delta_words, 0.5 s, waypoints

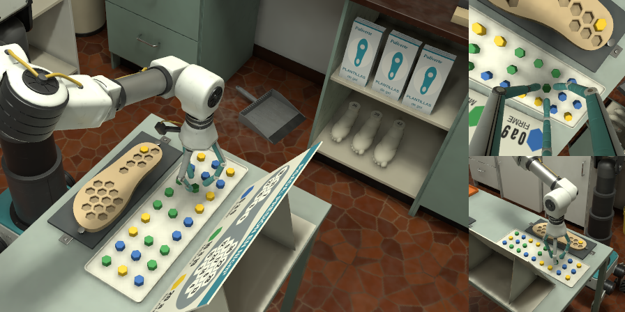R 7 1107 924, 0 100 0, 52 0 85, 32, tips 0 -22 199, 19 11 200, -20 11 200. Camera 1143, 7 74 67, 100 -9 0

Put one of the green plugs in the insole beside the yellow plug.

R down 16 near 1 tipaway 0 close 16t500509500i492496500m509495500
